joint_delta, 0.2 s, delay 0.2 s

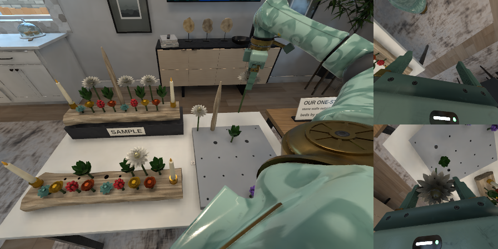R joints 71 96 -53 92 140 -131 15, 324 -600 327, 0 -1 -100, -50 87 -1, 81. L joints 137 90 -117 122 144 -129 79, 326 424 309, 0 0 -100, 0 100 0, 110. Torso joints 397. Base. Head -43 44. Camera 106 -56 604, 52 -49 -70, -68 -73 0

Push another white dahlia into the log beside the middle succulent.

R489399550610552428748497 L500500500500500500499500 E500500
